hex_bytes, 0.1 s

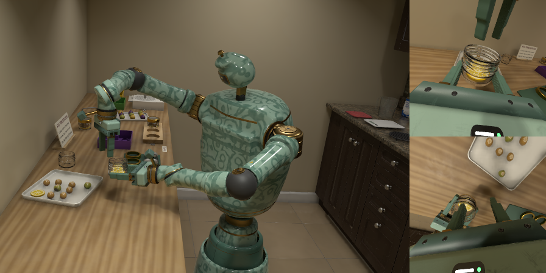R -300 531 1310, 0 100 0, -62 0 79, 55. L -253 598 1290, -97 12 21, 21 -1 98, 63. Base. Camera 1596, 3 32 95, 100 -10 0

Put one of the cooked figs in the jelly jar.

86A8E784C800809777A9D800800800800800800850800800800
